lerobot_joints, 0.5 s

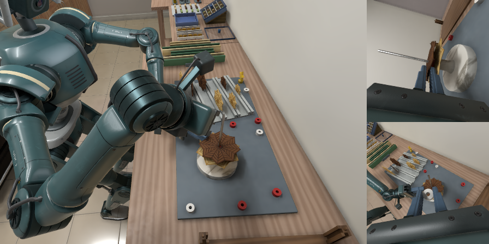R joints 74 61 -30 87 -80 93 -24, 519 -336 325, 46 56 -69, 77 -63 0, 23. L joints 85 -8 -120 79 -24 -53 38, 541 -226 107, 76 -66 0, -1 0 -100, 9. Torso joints 337. Base. Camera 472 -644 635, 0 68 -73, 100 -4 -4
{"right_j1.pos": 73.7, "right_j2.pos": 60.7, "right_j3.pos": -30.2, "right_j4.pos": 87.1, "right_j5.pos": -80.1, "right_j6.pos": 93.3, "right_j7.pos": -23.9, "right_grip.pos": 21, "left_j1.pos": 85.3, "left_j2.pos": -7.8, "left_j3.pos": -120.2, "left_j4.pos": 78.9, "left_j5.pos": -23.9, "left_j6.pos": -53.3, "left_j7.pos": 38.4, "left_grip.pos": 8, "t1.pos": 336.7, "forward.pos": 0.0, "left.pos": 0.0, "turn_left.pos": 0.0}

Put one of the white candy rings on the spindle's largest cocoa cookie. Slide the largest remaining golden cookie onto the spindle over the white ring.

{"right_j1.pos": 74.1, "right_j2.pos": 49.8, "right_j3.pos": -36.2, "right_j4.pos": 83.6, "right_j5.pos": -88.7, "right_j6.pos": 86.7, "right_j7.pos": -21.9, "right_grip.pos": 19, "left_j1.pos": 87.3, "left_j2.pos": -4.0, "left_j3.pos": -121.5, "left_j4.pos": 88.9, "left_j5.pos": -23.3, "left_j6.pos": -59.3, "left_j7.pos": 37.2, "left_grip.pos": 9, "t1.pos": 335.3, "forward.pos": -0.1, "left.pos": -0.2, "turn_left.pos": 0.0}
